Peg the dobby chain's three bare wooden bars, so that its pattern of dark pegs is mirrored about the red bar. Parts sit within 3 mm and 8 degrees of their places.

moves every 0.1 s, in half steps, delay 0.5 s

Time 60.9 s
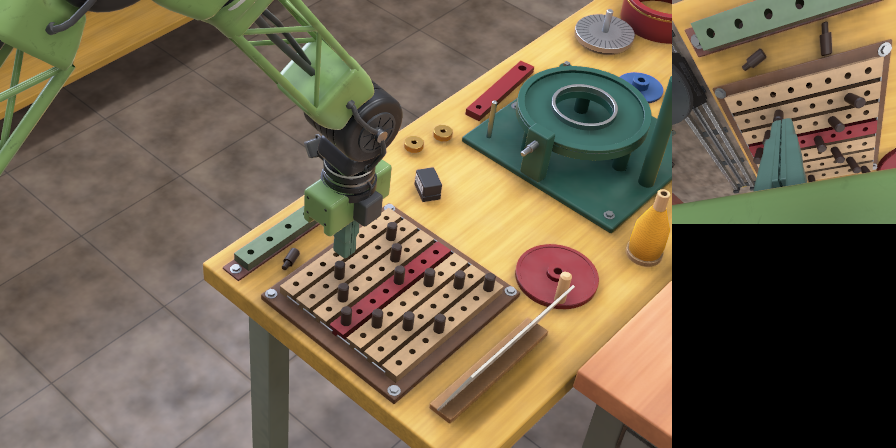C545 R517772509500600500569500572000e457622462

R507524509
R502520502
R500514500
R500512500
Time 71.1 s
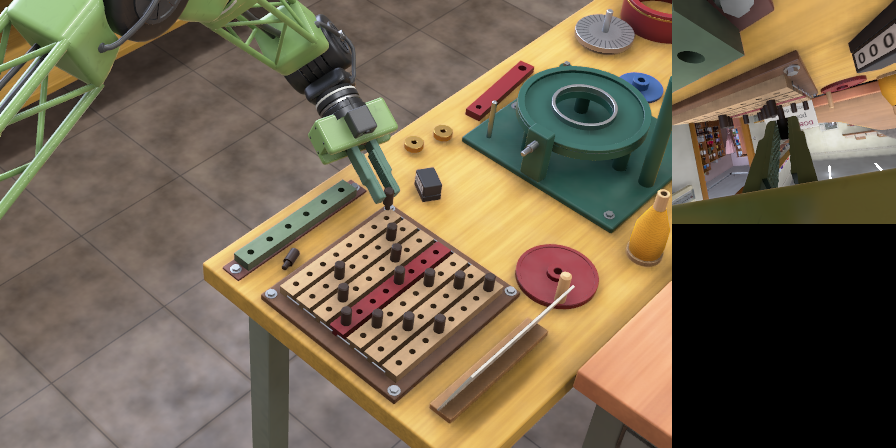C545 R533770531546544423586500552012e452665511

hold
hold
R500510500
R500518500
R500522502
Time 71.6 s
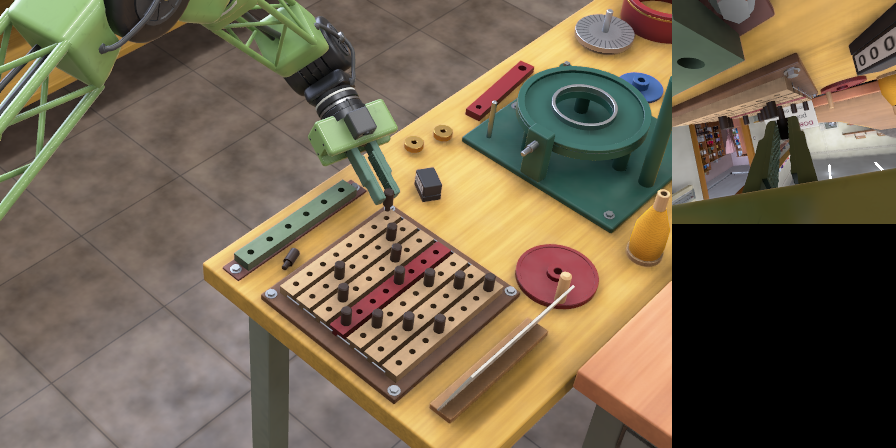C545 R533771531546544423586500552012e453666511

R500520500
R500518500
R500514498
R500516498
R501518496
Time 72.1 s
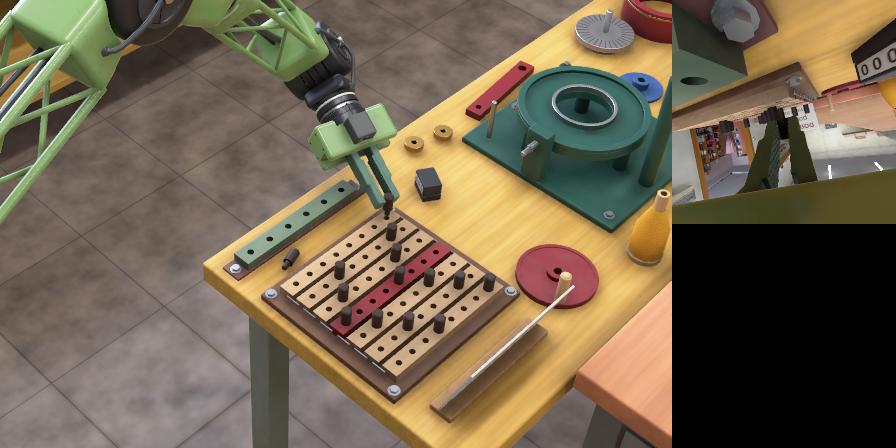C545 R534773531546544423586500552012e453667512

hold
hold
R500508500
R500504500501500504510
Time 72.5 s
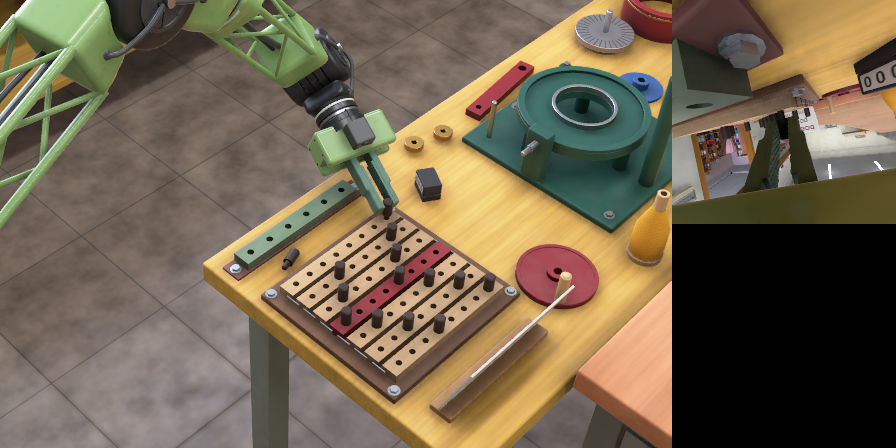C545 R533776531547543423586499552012e453669513

R500502500502500502500
hold
hold
R500498500
R500488500502500500500
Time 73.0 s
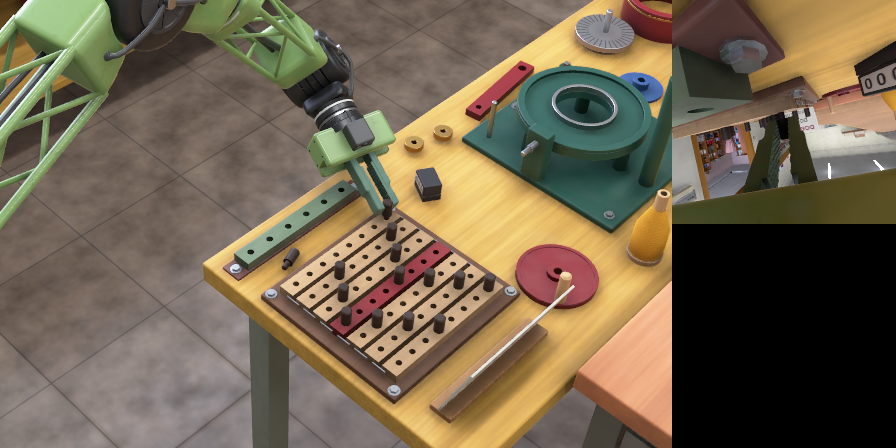C545 R533776531547543423586499552012e453670513

R500474500502500498500
R500460500506500499500
R500454502508502499477
R500456500514504502500
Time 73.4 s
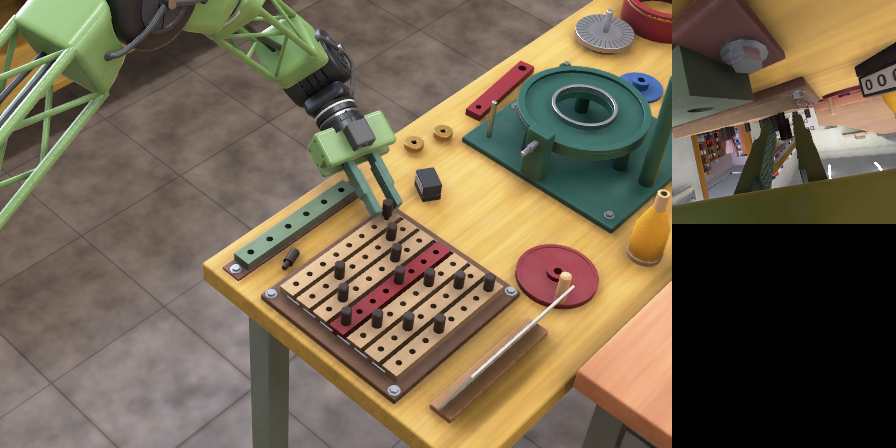C545 R533776531547543423586500552023e454669513

R498474502517506506500
R498488500519508509500
R498502500521508509500
R498508500525510511500
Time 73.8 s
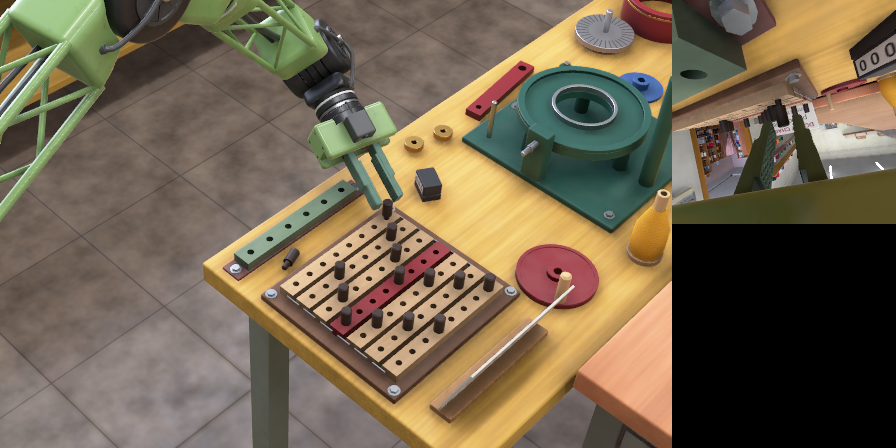C545 R533771531547545424586498552023e452665511

R498504500527510512500
R498506502527510512500
R496508501527512512500
R498506502529512512500
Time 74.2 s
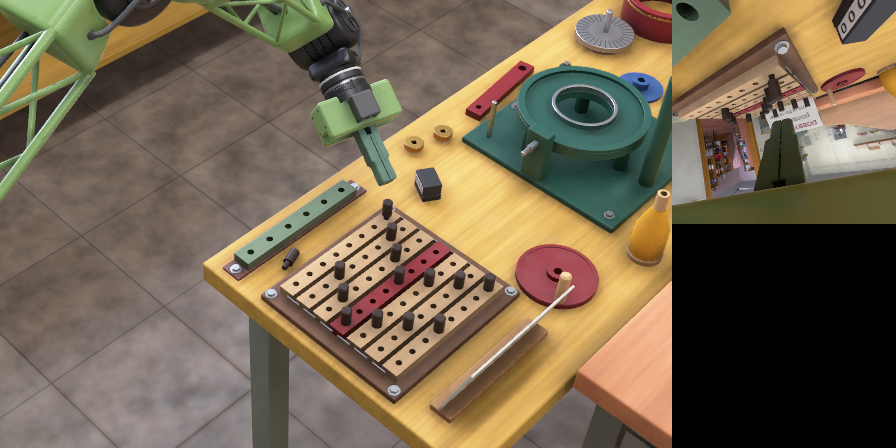C545 R533764531542556428588495547000e451657506

R497506504531512512500
R497506504529514510500
R498506502529514510500
R497506504529514510500
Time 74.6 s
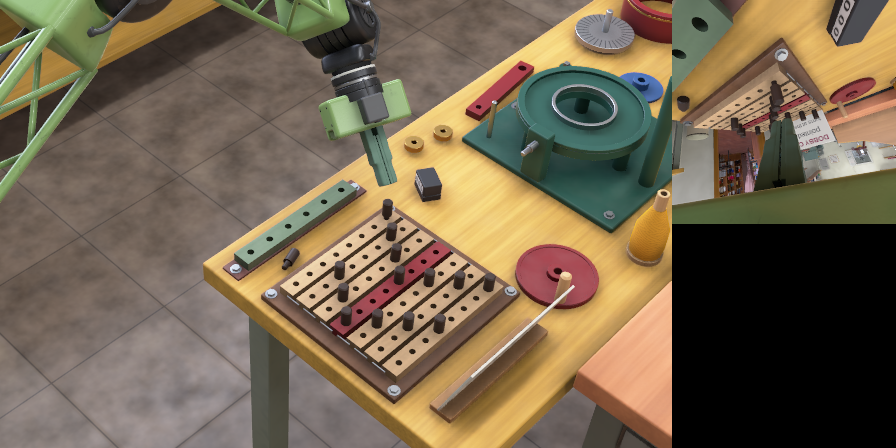C545 R532766531531572438592494540000e453651500

R497504504529514508500
R499504504529514508500
R497500504527514508500
R499502504526516505500
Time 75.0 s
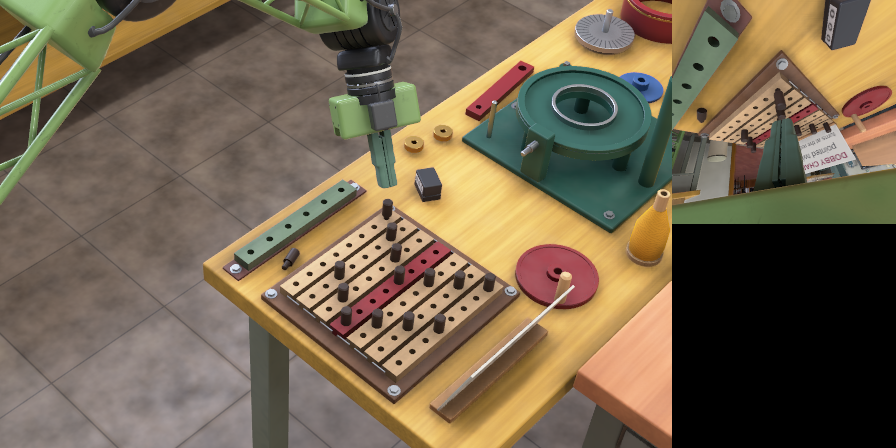C545 R532767532519586452595495529000e456646493

R499502504524516505500
R500500502522514505500
R502500502520512503500
R499500504518512502500
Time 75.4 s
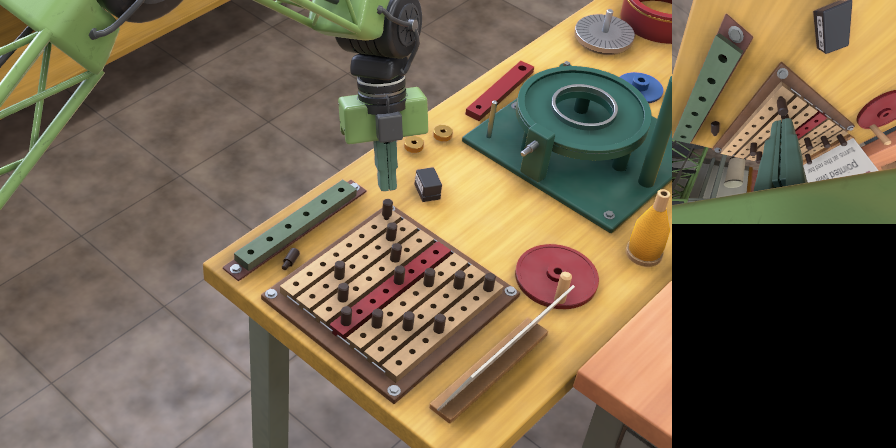C545 R531768533510595471598496518000e459641485

R500502502516512502500
R502508500512508504500
R500512500508506503500
R498518502
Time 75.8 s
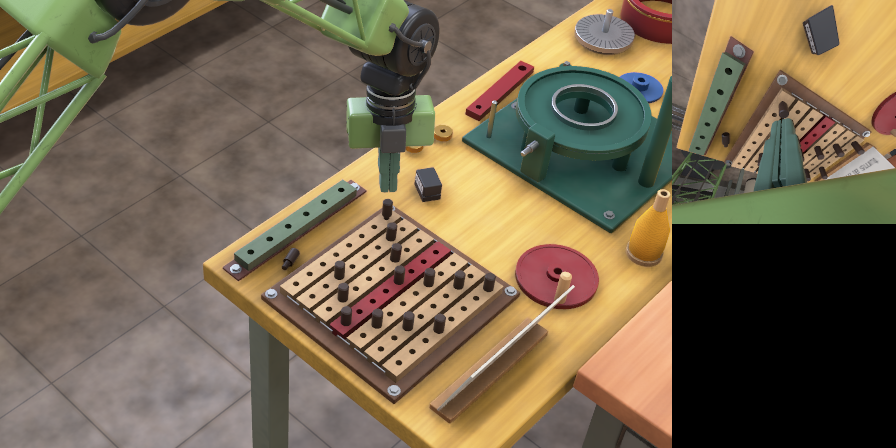C545 R531768534503599488600497505000e461637479

R498520502
R500516500
hold
hold
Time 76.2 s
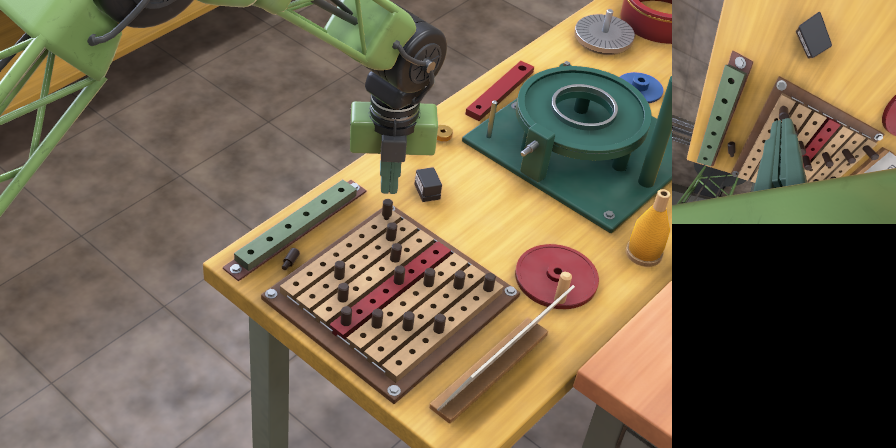C545 R532769534501600499600499497000e462635475

hold
R500506502
R500512502
R500514500
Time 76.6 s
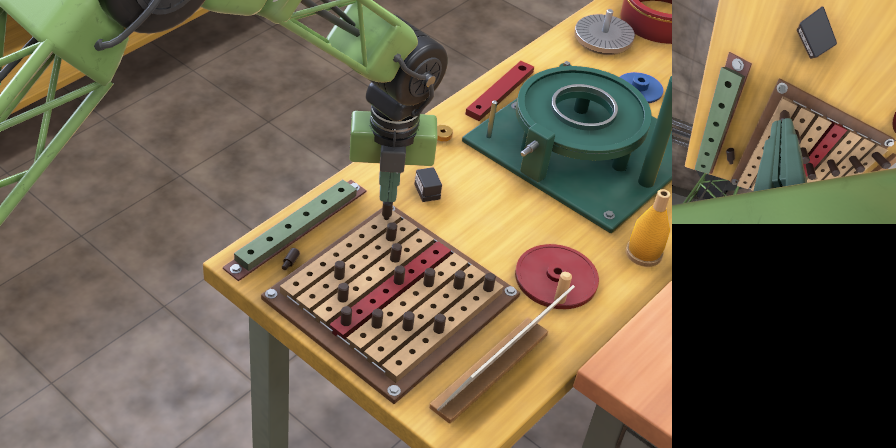C545 R531773534500600500600500496000e463636476

R500512500
R502512500
R502518500
R500524500
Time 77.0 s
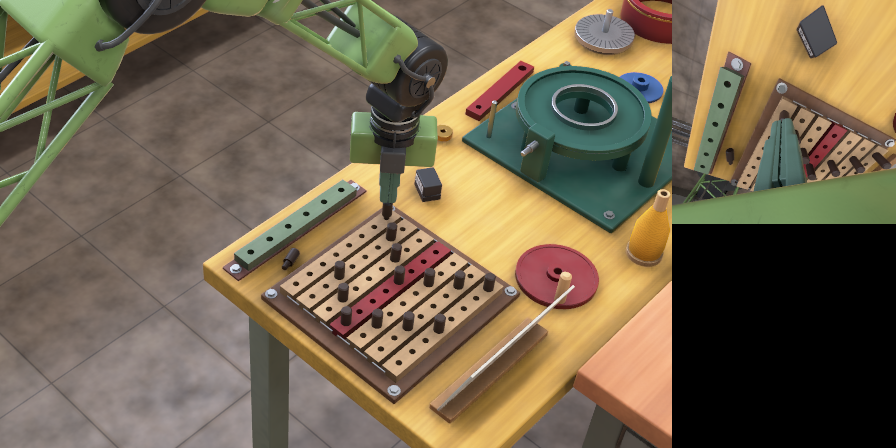C545 R531774534500600500600500496000e464637476

R500528500
R500532500
R500536500498500502500
R500540500
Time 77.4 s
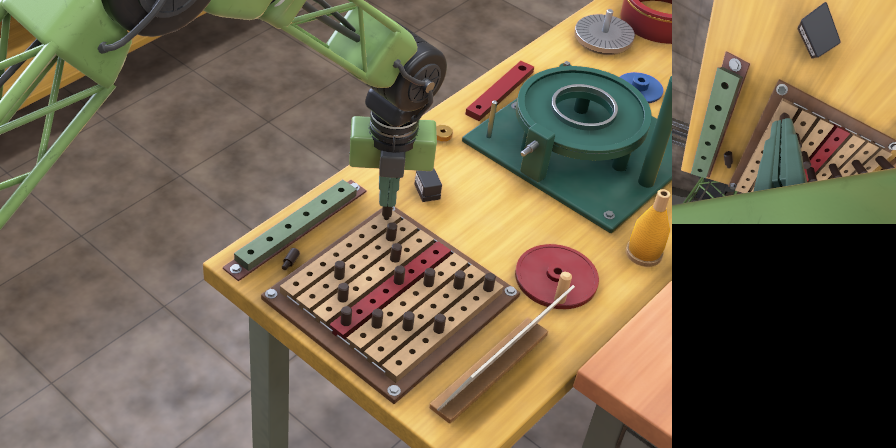C545 R531775534500600500600500496000e464638476

R500544500
R500548500
R500548500
hold
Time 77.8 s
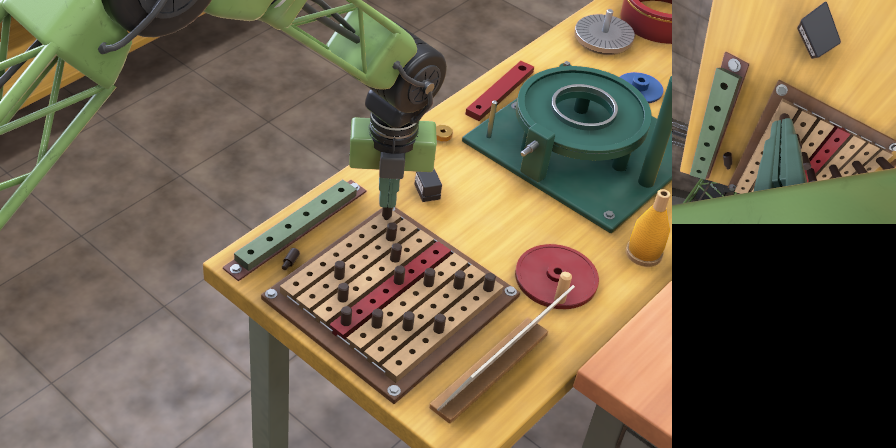C545 R531776534501600501600499496000e464638477

hold
R500522500
R500502500500500500511
R500490500
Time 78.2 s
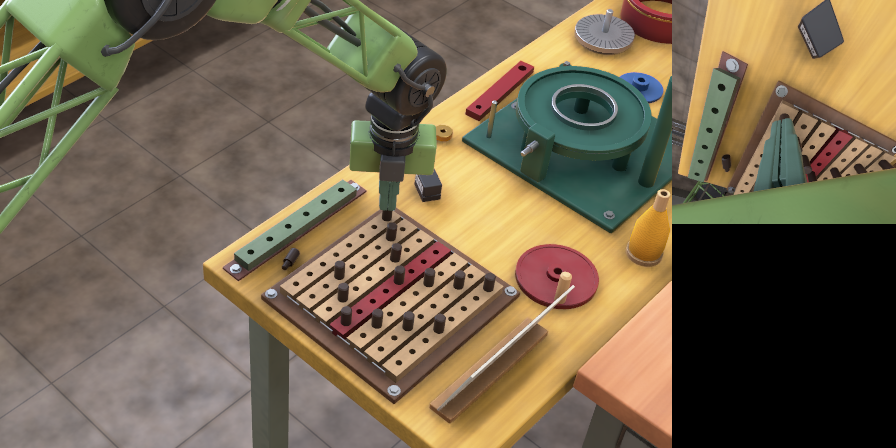C545 R532777534500600500600500496000e465639477

R500482500
R498472500
R492468497500502500500
R483472492496506501500
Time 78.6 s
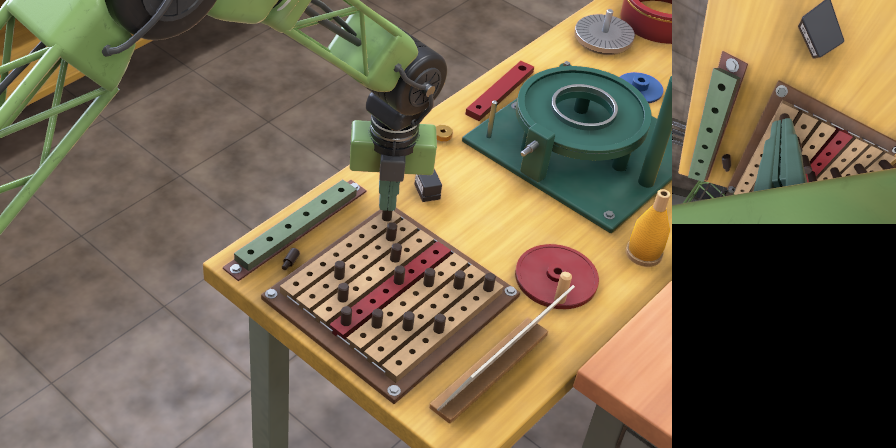C545 R531777534500600500600500496000e465639477

R474480486489510505500
R466488481485510508500
R462496479483512510500
R459500476481514510500
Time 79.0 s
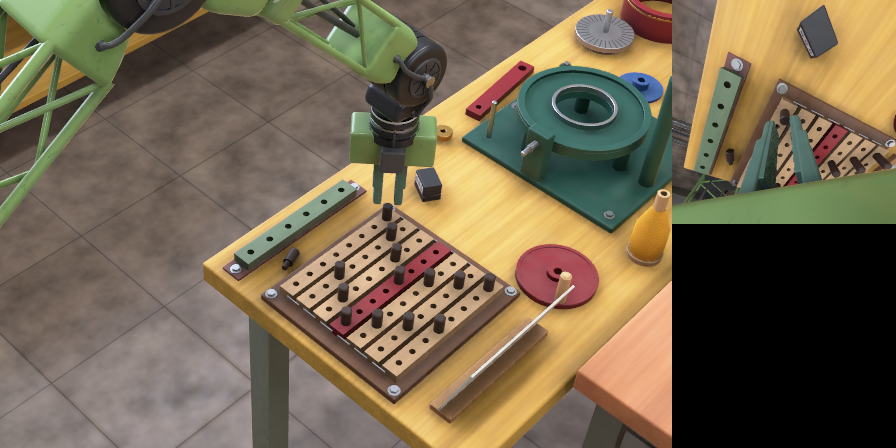C545 R531772534500600500600500495017e463637476

R455500474477514509500
R453498474475514509500
R453500476473514509500
R453498474473514507500
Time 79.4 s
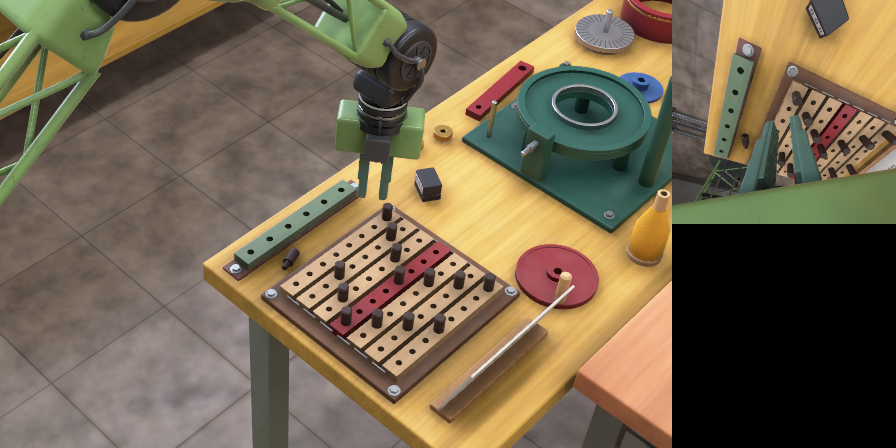C545 R525768531496600492599503488017e460633476

R453498474473514507500
R455498474473512505500
R459498476471512504500
R462496479473510503500
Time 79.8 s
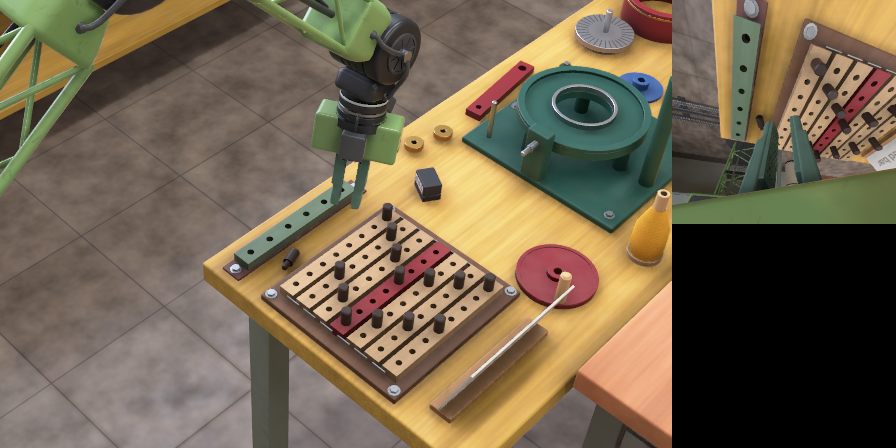C545 R515768525488596475597506476017e458634479

R468500482478508501500
R474510486482506502500
R483524490485504504500
R491540493489502505500
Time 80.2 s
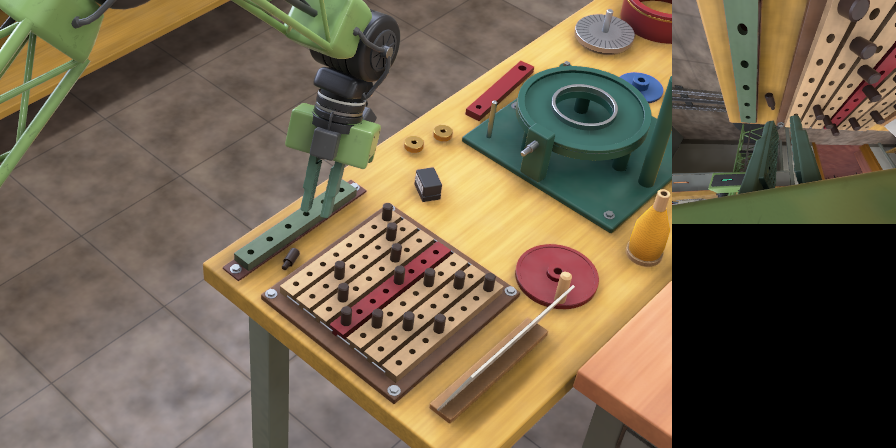C545 R505767519481589458594504466017e455635483

R497548496493502505500
R500544500495500505500
R500532500
R498518500498500502500
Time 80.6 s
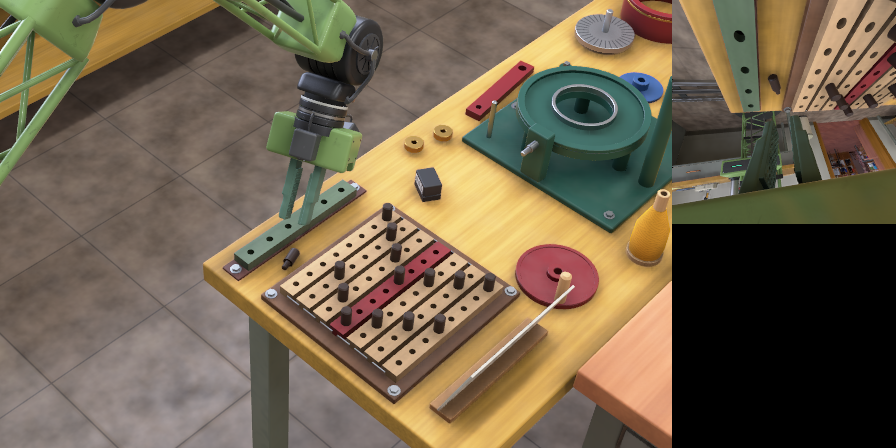C545 R498770515477580445592499460017e455640489

hold
hold
hold
R500508498
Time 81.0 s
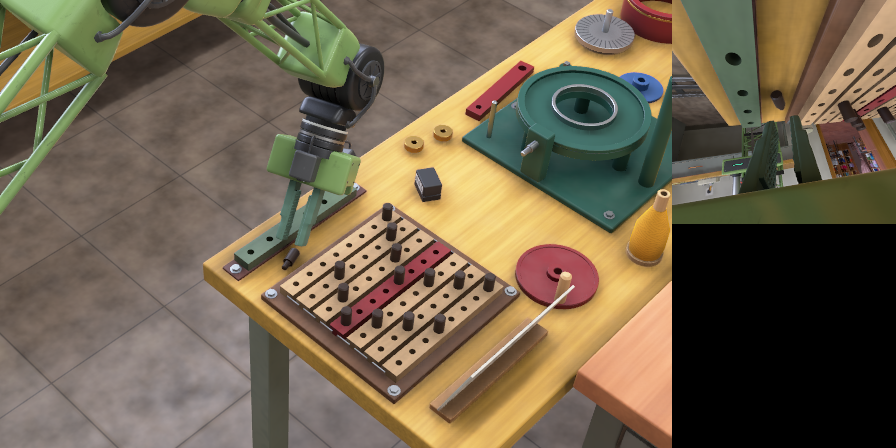C545 R497778515474577442591500459017e458647492

R499516496
R499518496
R498518498
R500516500
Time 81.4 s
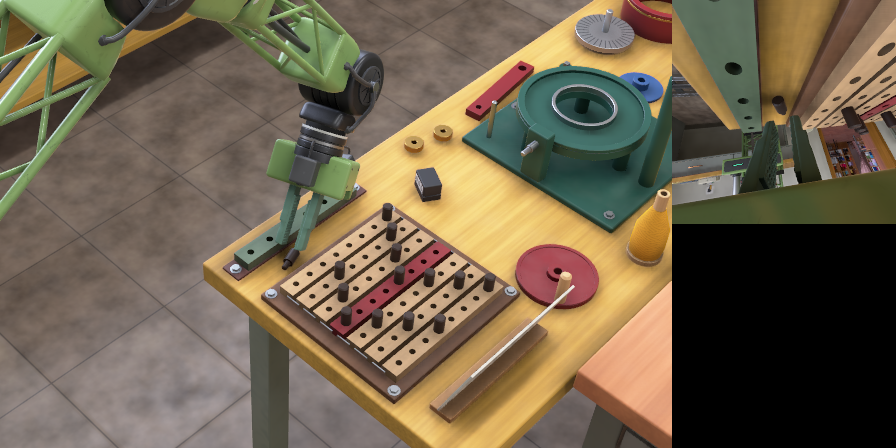C545 R497779515474576441591500459017e459648493

R500514502
hold
R500502500
R502500500500500498483
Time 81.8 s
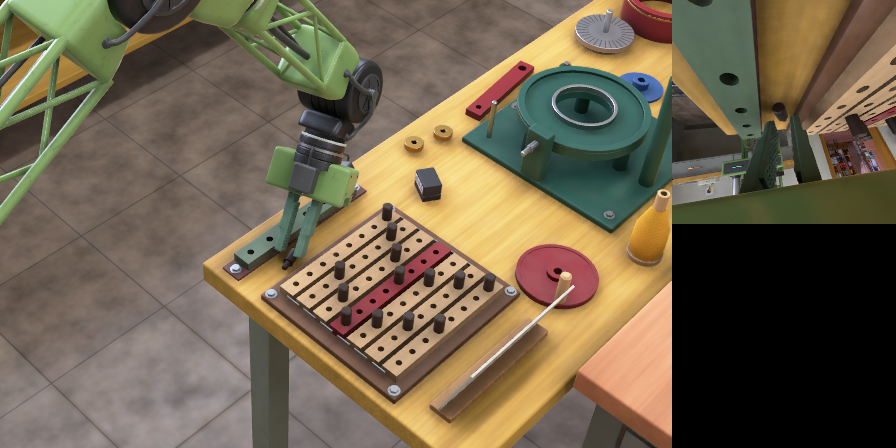C545 R497782514474576441591500459017e459650494

hold
R500500500
hold
hold
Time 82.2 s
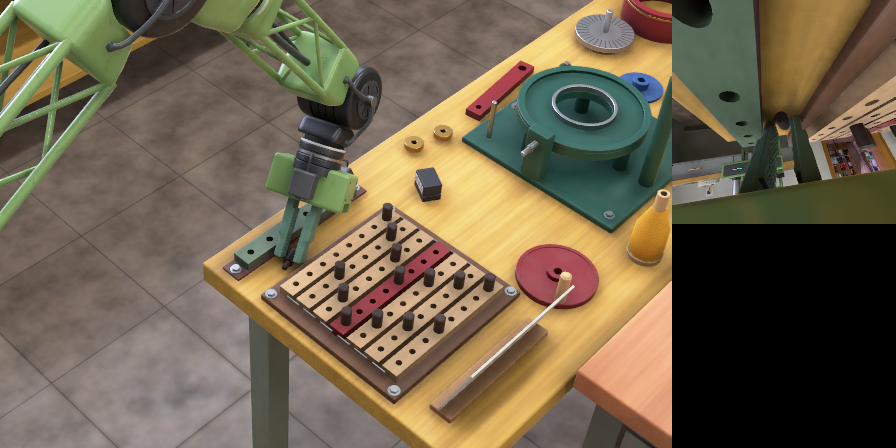C545 R497785514474576441591500459017e460652495

hold
hold
hold
R500488500502500500500
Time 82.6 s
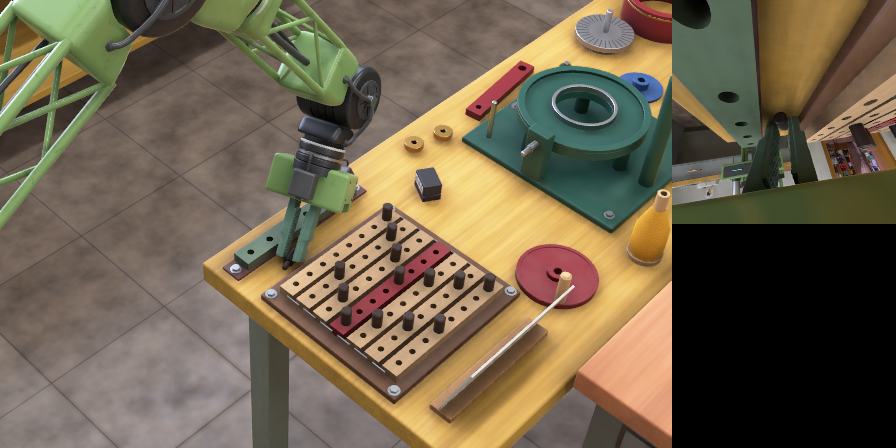C545 R497785514474577441591500459013e460651495

R500474500504500499500
R502460500507500495500
R502456502509502493500
R504460503513504492500
R506472503517504490500
R508488503520504488500
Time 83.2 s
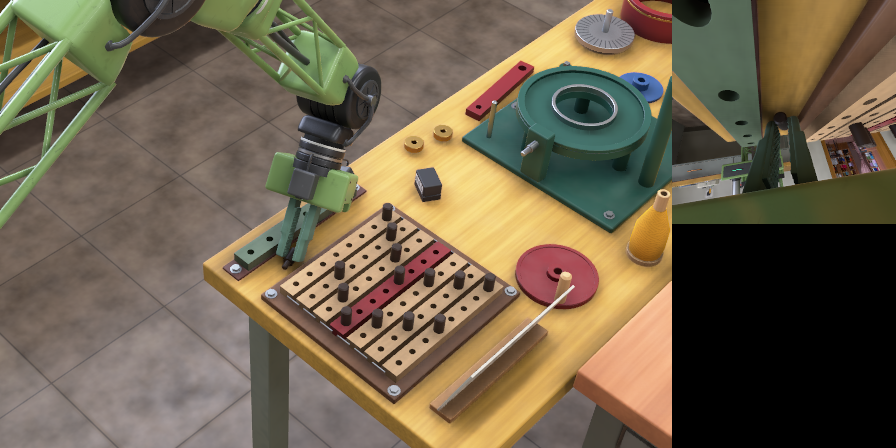C545 R497784514474577441591500459012e460651494

R505498505522506489500
R507502505524508489500
R508504503524508487500
R510502503524508485500
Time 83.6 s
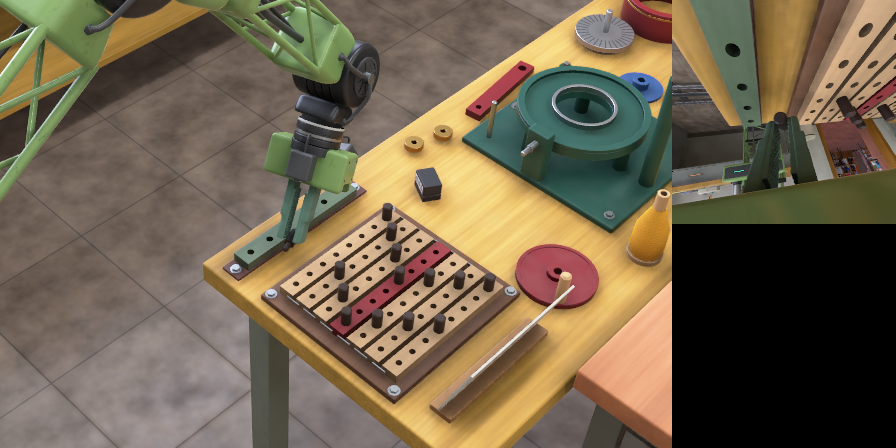C545 R497775515477582448591498458012e456641489

R509502505524508485500
R511502506526510485500
R509502505526512485500
R512502504526512483500
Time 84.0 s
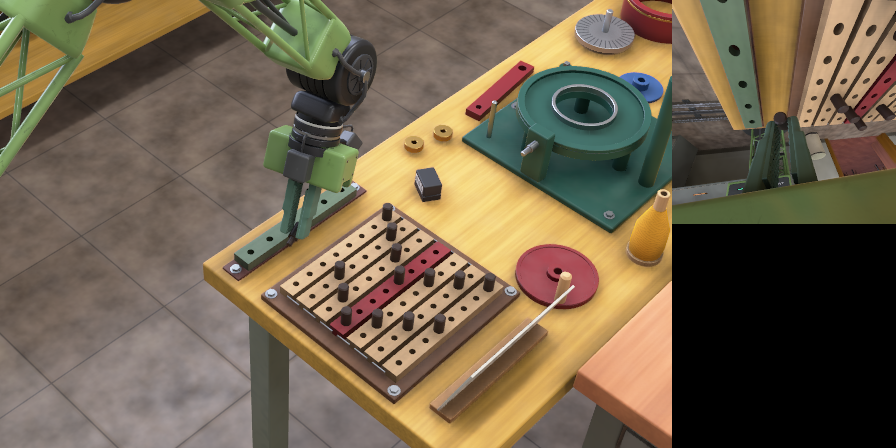C545 R499774516483591462589498454012e453633482

R512500504527512481500
R514500504525512481500
R514498504525512481500
R512500504525512481500
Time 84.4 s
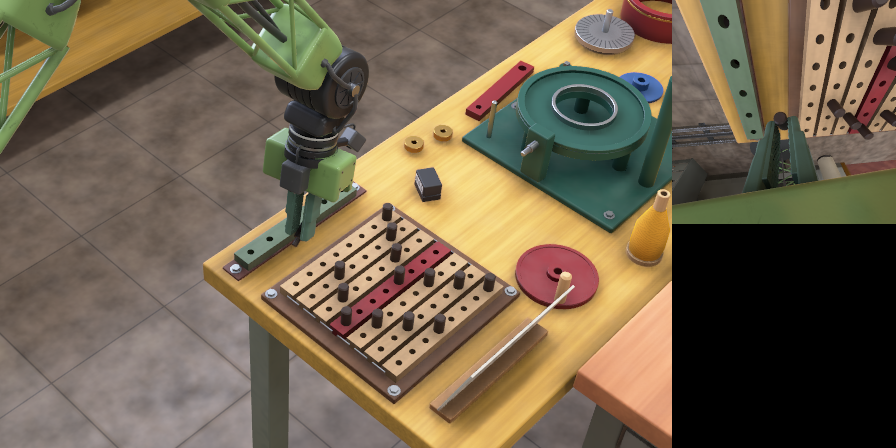C545 R501774517491598481585497447012e451626475

R512498502523512481500
R514498502523512481500
R514498502523512481500
R514498500521514481500
